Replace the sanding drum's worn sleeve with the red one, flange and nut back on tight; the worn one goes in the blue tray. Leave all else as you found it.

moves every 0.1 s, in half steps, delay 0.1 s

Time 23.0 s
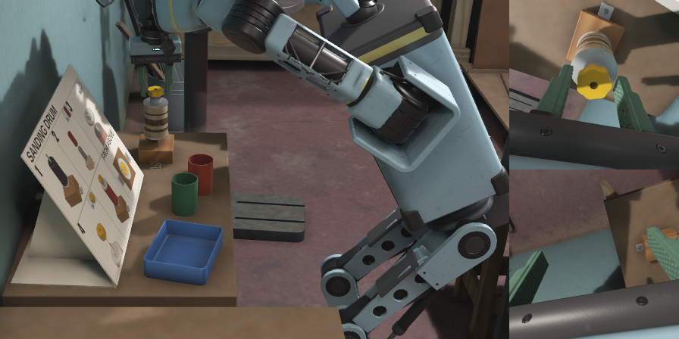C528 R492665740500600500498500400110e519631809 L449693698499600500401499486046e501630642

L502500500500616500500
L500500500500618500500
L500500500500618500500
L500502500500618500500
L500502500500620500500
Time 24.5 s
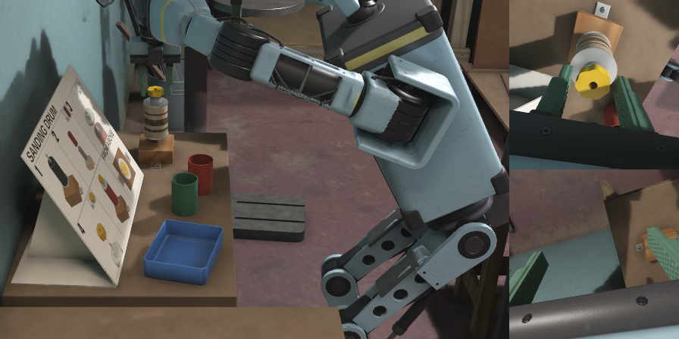C528 R492665740500600500498500400110e519631809 L449693699500600500600500501046e495643637

L500500500500620500500
L500500500500620500500
L500500500500618500500
L500502500500618500500e500506498
L500500500500614500500
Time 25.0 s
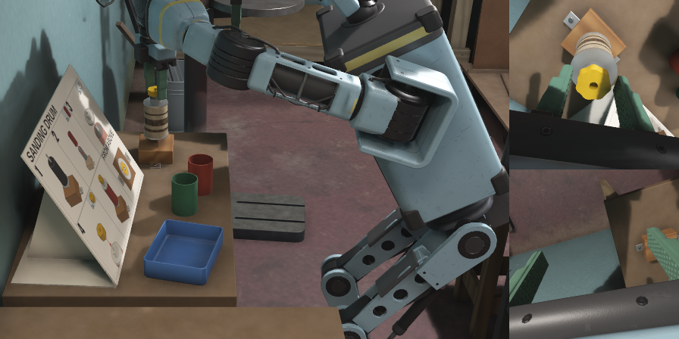C528 R492665740501600500498500400110e519631809 L449693698500600500546500411046e494647636

L500498500500594500500
L500500502500570500460
L500502500500538500460
L500500500500508500460
L500500500500474500490
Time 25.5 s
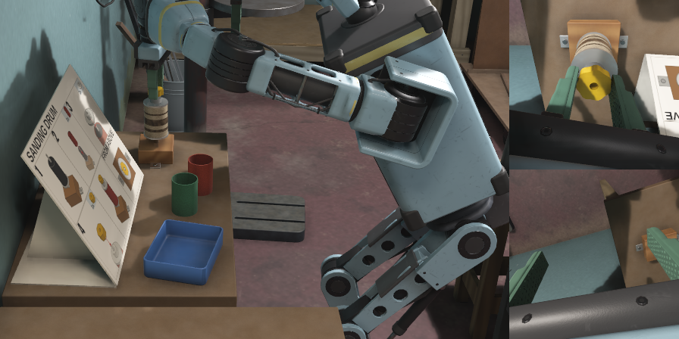C528 R492665740500600500498500400110e519631809 L449693698500600500484500401034e493649637

L500500500500446500490
L500500500500416500490
L500500500500394500500
L500500500500384500500e506484498
L500500500500382500500
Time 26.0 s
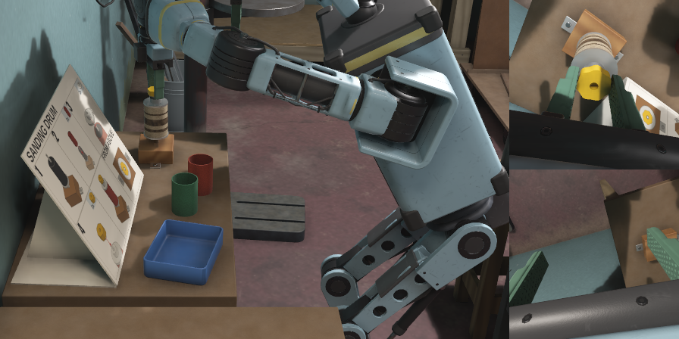C528 R492665740500600500498500400110e519631809 L449693699500600500550500414034e494648637

L500500500500382500500
L500500500500382500500
L502500500500382500500
L502500500500382500500
L502500498500382498500e506480504
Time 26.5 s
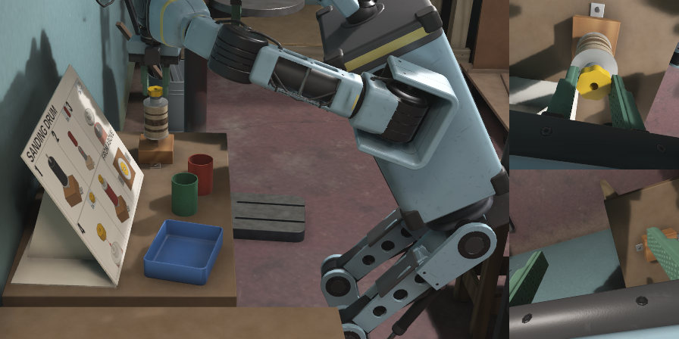C528 R492665740501600500498500400110e519631809 L448693699500600500600500505034e495644637

L502500498500382498500
L502498500498382500500
L502498500498382498500
L502498500500382498500
L502498500500380500500
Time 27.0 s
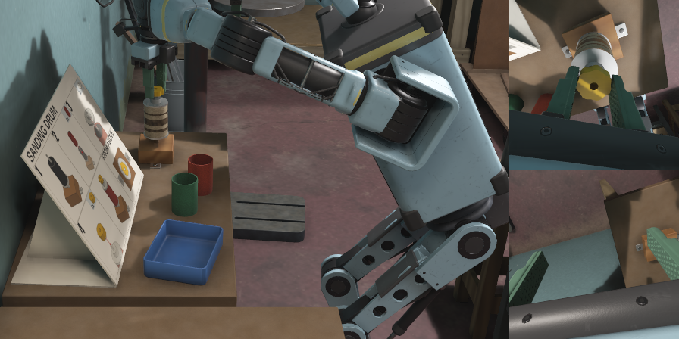C528 R492665740501600500498500400110e519631809 L448693699500600500542500591034e496640638

L502498500500380498500
L502498500500382498500e510480508
L502498500500382500500
L502498500500382500500
L502498500500382498500
